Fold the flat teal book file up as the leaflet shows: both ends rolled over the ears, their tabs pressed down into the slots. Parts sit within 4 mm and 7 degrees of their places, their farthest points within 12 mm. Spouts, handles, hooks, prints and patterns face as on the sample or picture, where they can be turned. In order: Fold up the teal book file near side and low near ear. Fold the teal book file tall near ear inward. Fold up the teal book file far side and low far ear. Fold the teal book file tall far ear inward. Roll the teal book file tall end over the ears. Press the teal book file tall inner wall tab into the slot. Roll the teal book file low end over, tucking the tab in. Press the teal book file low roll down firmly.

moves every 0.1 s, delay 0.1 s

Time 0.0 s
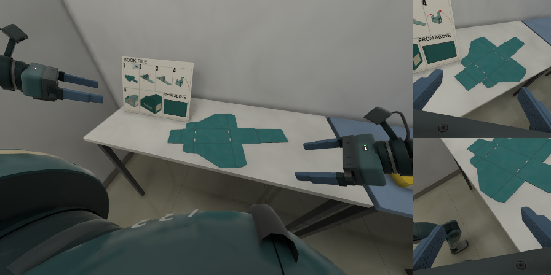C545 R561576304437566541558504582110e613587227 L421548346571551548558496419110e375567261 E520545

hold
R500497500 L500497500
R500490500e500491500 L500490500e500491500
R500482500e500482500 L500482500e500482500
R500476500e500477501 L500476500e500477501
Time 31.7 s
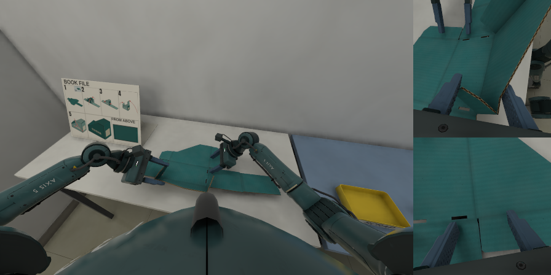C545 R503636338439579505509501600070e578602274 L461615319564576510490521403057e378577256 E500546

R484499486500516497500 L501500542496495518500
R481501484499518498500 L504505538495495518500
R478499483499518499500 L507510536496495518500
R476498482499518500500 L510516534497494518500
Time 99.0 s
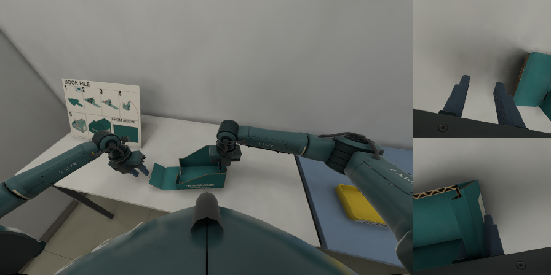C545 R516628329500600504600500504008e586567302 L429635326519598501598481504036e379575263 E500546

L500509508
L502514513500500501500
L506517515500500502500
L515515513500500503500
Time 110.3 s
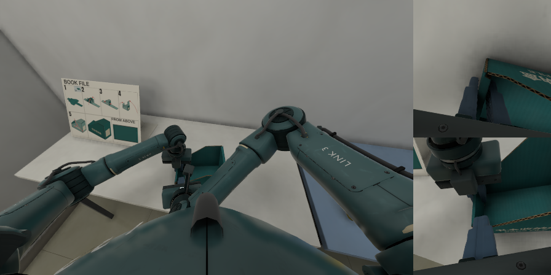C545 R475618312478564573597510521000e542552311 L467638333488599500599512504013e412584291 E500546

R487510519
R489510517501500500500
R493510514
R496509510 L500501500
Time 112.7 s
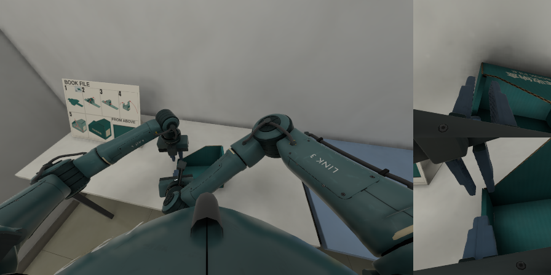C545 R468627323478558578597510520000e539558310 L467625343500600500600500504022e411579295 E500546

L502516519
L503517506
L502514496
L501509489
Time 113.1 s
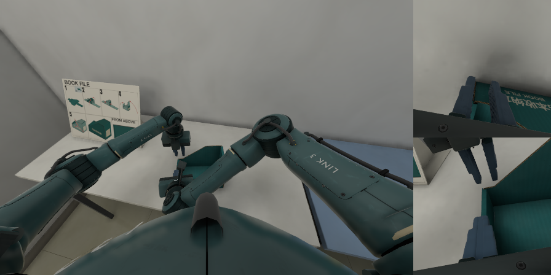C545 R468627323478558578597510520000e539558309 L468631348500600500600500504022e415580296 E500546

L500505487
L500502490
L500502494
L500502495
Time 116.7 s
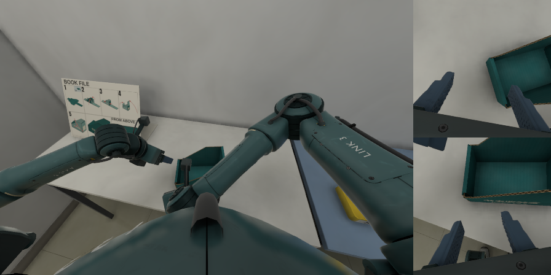C545 R481616299484586549595500532054e548546312 L456606328520588542590500457079e380570270 E500546

R490515498505502502460 L506509501493493501460
R487520498505504502460 L508512501490490502460
R486523497504505501500 L509515502488488502460
R487522499504505501500 L510516502488488502460
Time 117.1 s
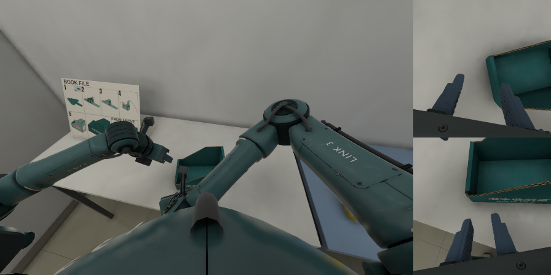C545 R477623298484582555596500527018e540553310 L459610329514593534595498467043e387575277 E500546

R489519501504503502500 L511516502487488503460
R492515503506502502500 L511516501487488503500
R495511505508501502500 L511516501487487503500
R497508507509500502500 L510516501488487502500
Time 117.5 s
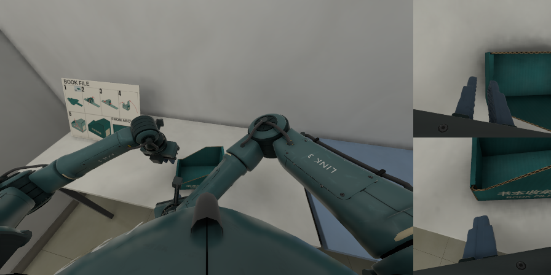C545 R473630299485577562597500523000e534558307 L463617329505598517599497485008e398579285 E500546

R498506509508500502500 L509516502488487502500
R500505510507500502500 L508517502488488502500
R500504511 L506517502492493502500
R500503511501500500500 L504517501
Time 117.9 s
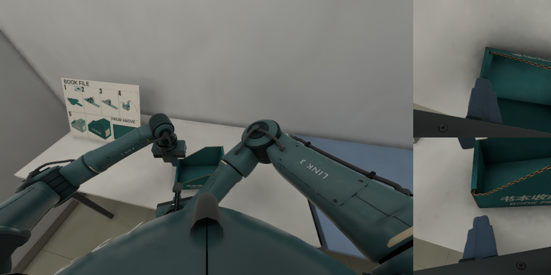C545 R472633302483570570597500523000e533560306 L467624330500600501600500503000e406582289 E500546

R499502513e502494502 L502517500500500500500
R499501513 L500515500
R500501513 L499514500
R500501513 L499516500
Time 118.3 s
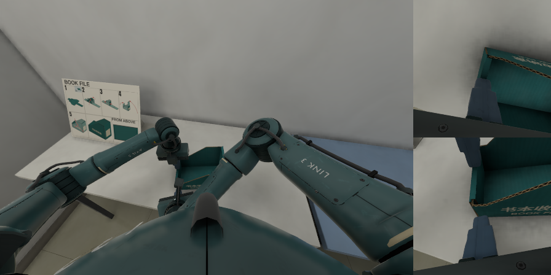C545 R472634308484569570597500523000e534559308 L468628331500600501600500504000e407583289 E500546

R499501511
R499500510
hold
hold
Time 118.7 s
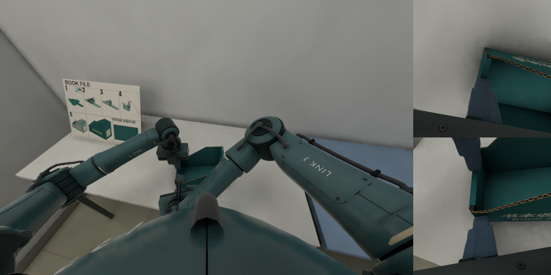C545 R472634310483570569597500523000e535558309 L468628332500600501600500504000e407583289 E500546

hold
R501500509 L499517496
R501500510
R500500509 L499517495
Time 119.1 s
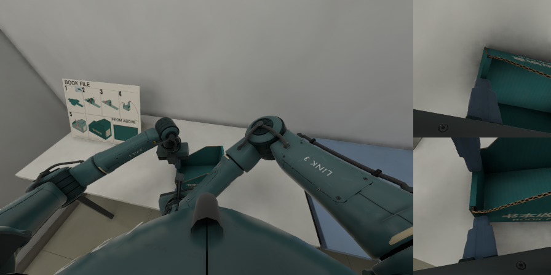C545 R472634311483570569597500523000e536558309 L468628332500600501600500504000e407583289 E500546

R500499509
R500499510 L499517494
R500500511
hold
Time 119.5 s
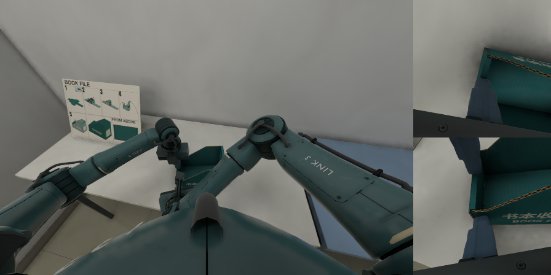C545 R471634311483570569597501524000e536558309 L468628332500600502600500504000e406583289 E500546

hold
R501499507
R502499503
R502498495 L499513495
R502497486 L499508496
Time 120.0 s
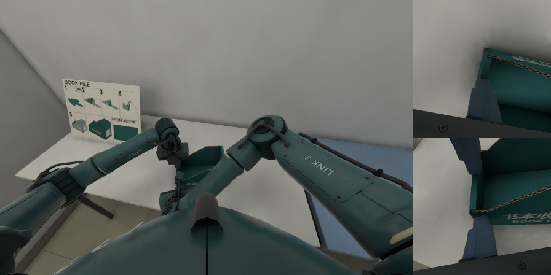C545 R472634311483570570597500523000e536558308 L468628331500600502600500504000e406583289 E500546

R503492479499499499500 L498499497
R506487479496498499540e500492502 L497490498500501500540
R511480482492496498540 L495481500505505499540
R514475486488495496540 L493479500509509498540
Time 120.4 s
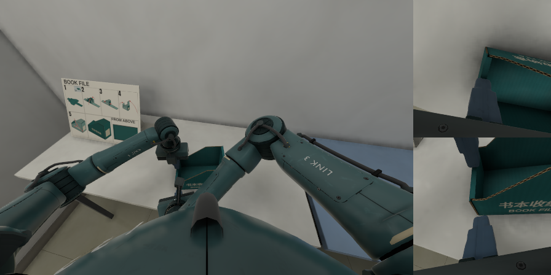C545 R474629303483572567597500525005e537555309 L467625330500600501600500503003e405582288 E500546

R516473489487494495540 L491481499512512498540
R515475491488494496537 L490483498513512498540
R512481493491496498500 L489484497513513497540
R507488495494497498500 L489484497513513497540
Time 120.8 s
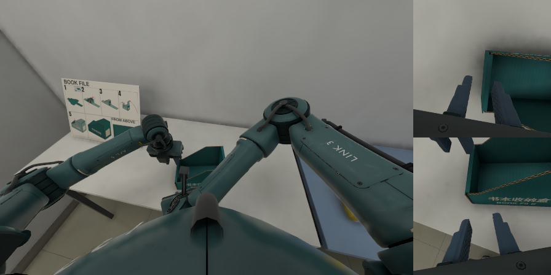C545 R480618298482584552594500533041e547546312 L463617330505598518599498486039e395578283 E500546

R503494498 L489484497513513497536
L490484498513512498500
R500501500 L490485498512512498500
L492486497511511498500
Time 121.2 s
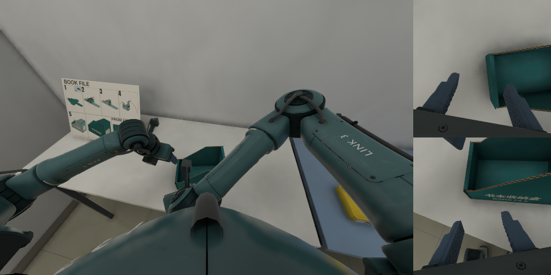C545 R482616298482586548594500535055e549544313 L459611329514593534595498468075e385573275 E500546

L493489498509509498500
L496493499506506499500
L498497499
hold
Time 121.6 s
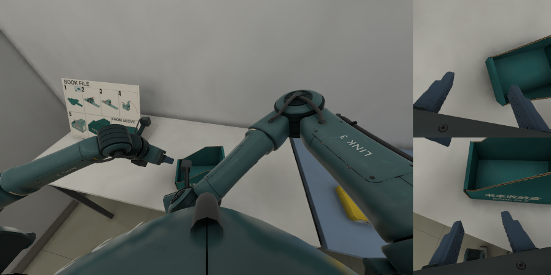C545 R482616298482586548594500535055e549544313 L457607328520588543590500457079e380570270 E500546

hold
hold
hold
hold
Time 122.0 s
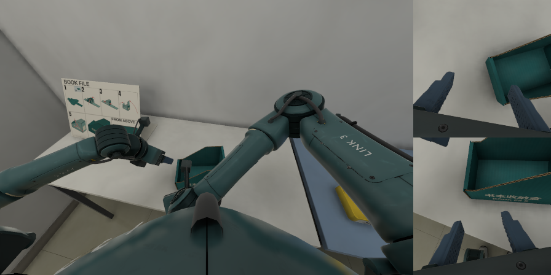C545 R481616297482586549594500535055e549544313 L457606328520588543590500457079e380570270 E500546

hold
hold
hold
hold
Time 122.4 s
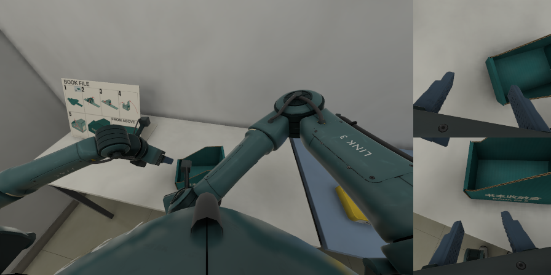C545 R481616297482586548594500535055e549545313 L457607328520588543590500457079e380570270 E500546

done
